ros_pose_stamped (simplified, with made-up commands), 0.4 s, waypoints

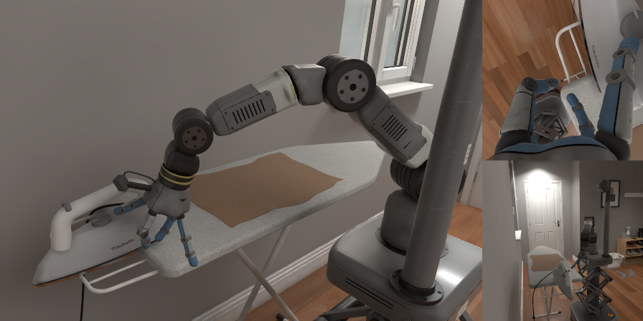R 306 464 954, 21 25 -94, 39 -91 -15, 23, tips 0 -18 122, 92 0 112, 0 18 122, -92 0 112. Camera -259 763 1361, 69 -63 -36, -66 -75 4
pose: {position: {x: 0.3060, y: 0.4640, z: 0.9539}, orientation: {x: -0.968, y: -0.189, z: -0.129, w: 0.105}}
gripper: {position: 0.0232}
thumb: {thumb_x: 0.0000, thumb_y: -0.0183, thumb_z: 0.1224}
index: {index_x: 0.0925, index_y: 0.0000, index_z: 0.1118}
middle: {middle_x: 0.0000, middle_y: 0.0184, middle_z: 0.1222}
ring: {ring_x: -0.0925, ring_y: 0.0000, ring_z: 0.1118}

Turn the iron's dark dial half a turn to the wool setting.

pose: {position: {x: 0.3146, y: 0.4627, z: 0.9517}, orientation: {x: -0.968, y: -0.189, z: -0.130, w: 0.105}}
gripper: {position: 0.0247}
thumb: {thumb_x: 0.0000, thumb_y: -0.0190, thumb_z: 0.1231}
index: {index_x: 0.0966, index_y: 0.0000, index_z: 0.1088}
middle: {middle_x: 0.0000, middle_y: 0.0192, middle_z: 0.1230}
ring: {ring_x: -0.0965, ring_y: 0.0000, ring_z: 0.1088}
